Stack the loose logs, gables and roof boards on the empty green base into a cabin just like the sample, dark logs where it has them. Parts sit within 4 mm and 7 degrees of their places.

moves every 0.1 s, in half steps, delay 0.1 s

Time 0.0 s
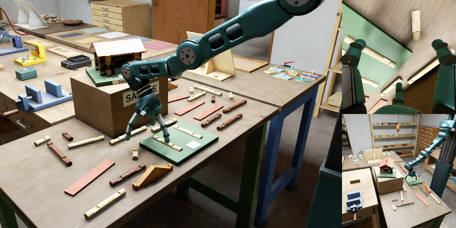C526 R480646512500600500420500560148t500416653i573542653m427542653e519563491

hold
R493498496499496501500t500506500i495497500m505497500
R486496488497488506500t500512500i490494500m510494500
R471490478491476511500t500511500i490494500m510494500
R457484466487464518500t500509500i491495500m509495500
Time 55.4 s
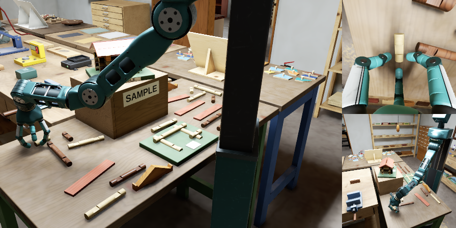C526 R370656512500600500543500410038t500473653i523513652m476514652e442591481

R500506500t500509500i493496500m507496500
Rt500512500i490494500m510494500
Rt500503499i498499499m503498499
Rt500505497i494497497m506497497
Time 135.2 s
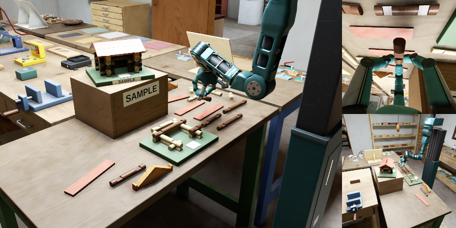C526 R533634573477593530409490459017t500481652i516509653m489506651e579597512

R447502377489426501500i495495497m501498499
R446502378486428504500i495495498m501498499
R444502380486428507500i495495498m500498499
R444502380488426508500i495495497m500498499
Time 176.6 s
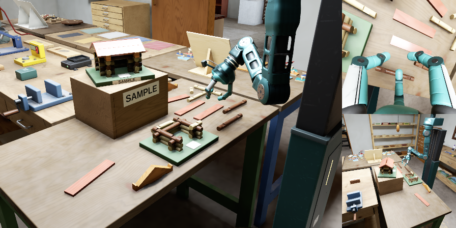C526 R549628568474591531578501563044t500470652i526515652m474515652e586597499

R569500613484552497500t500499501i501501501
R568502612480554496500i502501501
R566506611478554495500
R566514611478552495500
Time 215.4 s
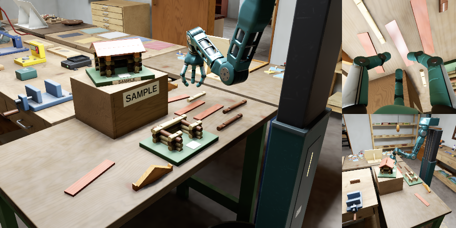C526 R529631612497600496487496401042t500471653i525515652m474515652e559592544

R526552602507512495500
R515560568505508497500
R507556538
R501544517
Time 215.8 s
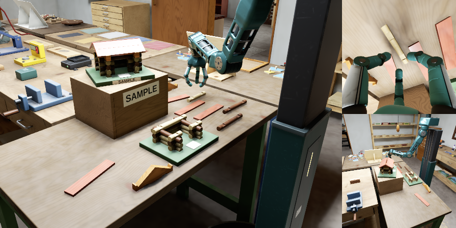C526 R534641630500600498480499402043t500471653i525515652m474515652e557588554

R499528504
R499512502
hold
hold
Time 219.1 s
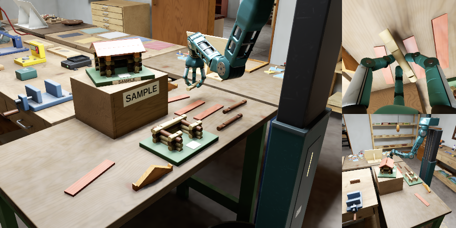C526 R529636619500600501497501400024t500482652i520512653m483510651e559591546

R464478376497456500500i492496497m503500499
R464490376497454500500i492497497m503500499
R464498376497456500500i492497497m503500499
R463502375497456500500i492497497m503500499
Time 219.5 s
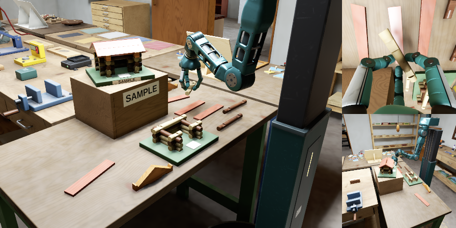C526 R522631592500600501529501404024t500482652i520512653m483510651e565596529

R461502374497454500500i492497497m503500499
R463502375497454500500i492497497m503501499
R463502375499456502500i492497497m503501499
R463502375499456502500t500502499i492497497m503501499
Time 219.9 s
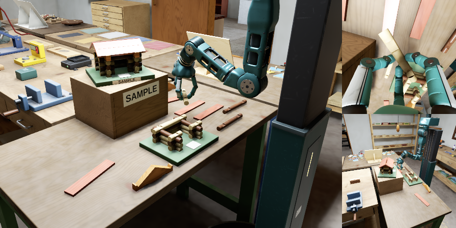C526 R514631565501600501559500419024t500482652i520512653m483510651e574597518

R463502375497456500500i492497497m503501499
R461504377497456500500i492497497m503501499
R460504375497454500500i492497497m503501499
R461506374497454500500i492497497m503501500
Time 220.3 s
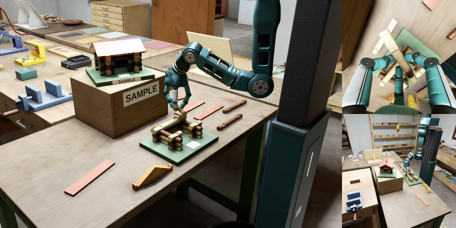C526 R506631539500600501582501443024t500482652i520512653m483510651e580597516

R463508378497456500500i492497497m503501500
R468510393497464500500i492497497m503501499
R474510414497470500500i492497497m504501499
R482514442497480500500i492497497m504501499
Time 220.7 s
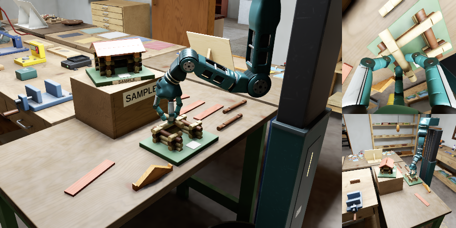C526 R498633512500600501596500472024t500482652i520512653m483510651e576597519

R488516465497488500500i492497497m503501499
R495510485i492497497m503501499
R497502495499498502500i492497497m503501499
R498500499i491497497m503501499
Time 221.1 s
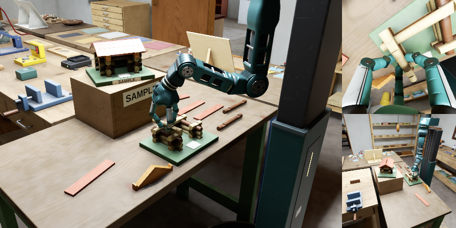C526 R496635508500600500597500477024t500482652i520512653m483510651e574597518

Ri491497496m503501499
R500502500i491497496m503501499
R500510500500498500500i491497496m503501499
R503516500500494500500i492497497m503501499
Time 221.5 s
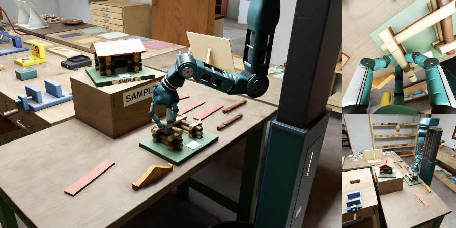C526 R496635508500600500597500478024t500482652i520512652m483510651e575597519

R503516500i492497497m503501499
R500510500i492497497m503501499
R498506499i492497497m503501499
R498504499i492497497m503501500
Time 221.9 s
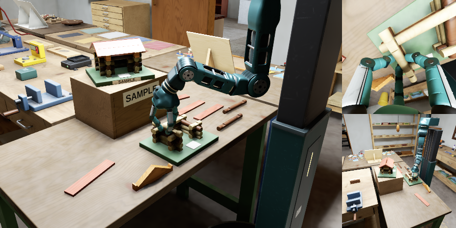C526 R496638508500600500598500480024t500482652i520512652m483510651e576597519

Ri492497497m503501500
R499502502i492497497m503500499
Ri492497497m503500499
R500500503i492497497m503501499
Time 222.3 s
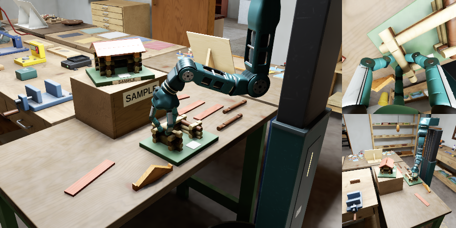C526 R496639508500600500598500480024t500482652i520512652m483510651e576597519

R504500501i492497497m503501499
R504500498i492497497m503501499
R501500496i492497497m503501499
R498502496i492497497m503501499
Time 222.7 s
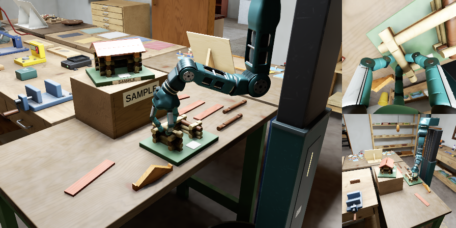C526 R497639508500600500598500480024t500482652i520512652m483510651e576597519

R498504499i492497497m503501500
R499504502i491497497m503501500
Ri491498497m503500499
Ri491498497m503500499
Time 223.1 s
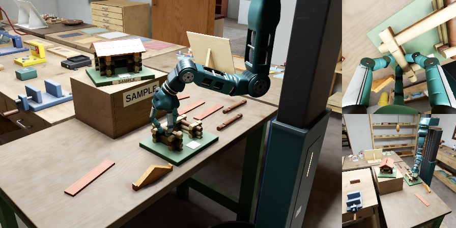C526 R496640507500600500598500480024t500482652i520512653m483510652e576597519

Ri491498497m503500499
Ri491498497m503501499
Rt500502499i494498497m502500499
Rt500501500i498499500m501500500
Rt500499500i501500500m499500500
Rt500498500m499501500
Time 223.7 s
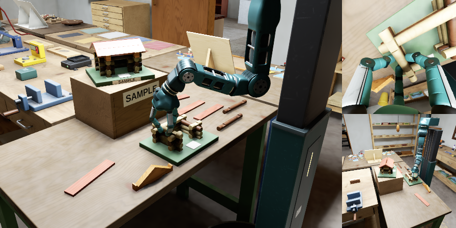C526 R496640507500600500598500480025t500482652i521512653m483510652e576597519

Rt500498500i501501500m498501500
Rt500497500i502501500m497502500
Rt500496500i504502500m496502500
Rt500495500
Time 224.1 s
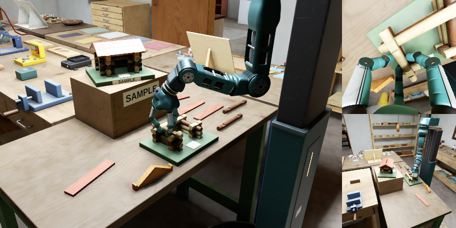C526 R496640507500600500598500480030t500479652i523513653m481511652e576597519

Rt500496500i500500499
Rm498501501
Rt500496501i501500500m496502501
R500496500t500496500
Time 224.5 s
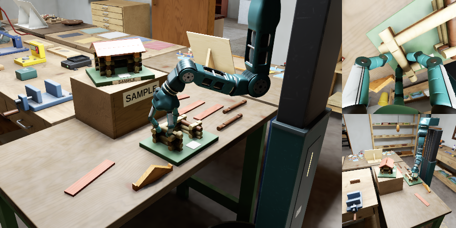C526 R496640507500600500598500480036t500474652i524514652m478513652e576597519

R498490499m496502500
R498482499
R500476503500502500500
R500464516500508500500
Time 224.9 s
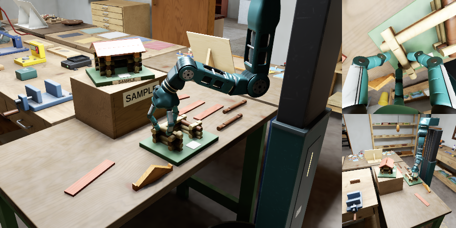C526 R496637507500600500598500480043t500470652i525515653m474515652e576597519

R498454533500514500500
R496460565498526499500
R493474594498540499500
R492490610500546500500
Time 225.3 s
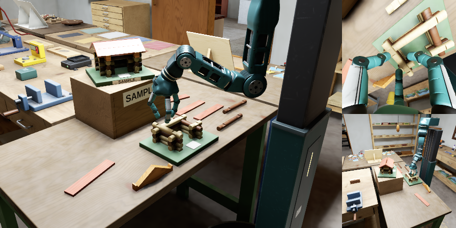C526 R496629518500600499594500465043t500470652i525515653m474515652e573597518

R493506613503548500500
R493534605503544500500
R494560590501538498500
R496572560501526498500
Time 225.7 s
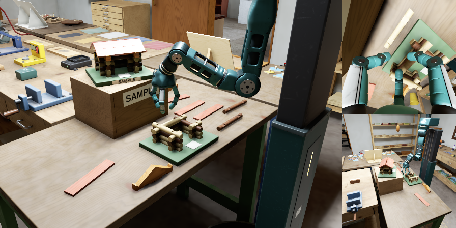C526 R494633541500600499577499436043t500470652i525515653m474515652e569597519

R498570533503514500500
R500556513
R500538503502502501500
R501518498
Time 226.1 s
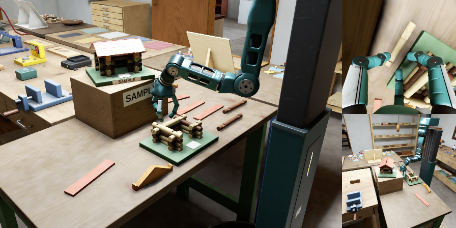C526 R494646547501600499571499429043t500470652i525515653m474515652e569597519

R501506498
hold
hold
R503508508494500495500
R507518517489500491500
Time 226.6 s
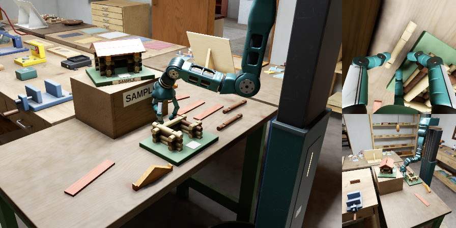C526 R494647547500600500570500429043t500470652i525515653m474515652e570597519

R506522518489500491500
R502522513494500492500
R502526507
R502530501
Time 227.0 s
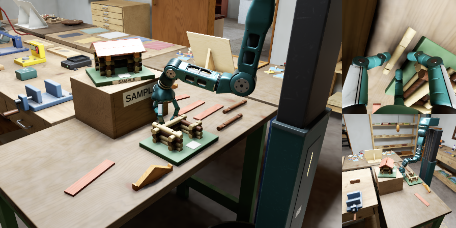C526 R495652550507600493570490429043t500470652i525515653m474515652e566597521

R501524498
R500516500t500502500i497498500m502499500
Rt500508500i492496500m506496500
R500502500t500511501i491495500m510494501
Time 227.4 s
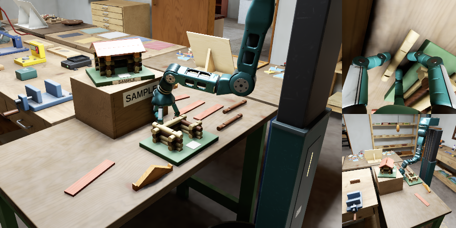C526 R495657550507600493570490429040t500472652i524514653m475515652e566597521

Rt500504500i495497499m508495500
Rt500499500i499499500m505497500
Rt500504498i496497498m503498498
Rt500507498i493496497m505497497
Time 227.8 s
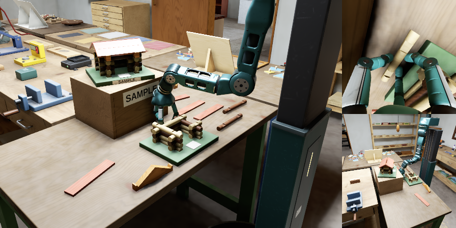C526 R495657550507600493570490429028t500477653i519511653m481511653e566597521

hold
hold
R500494500
R500482500i497498499
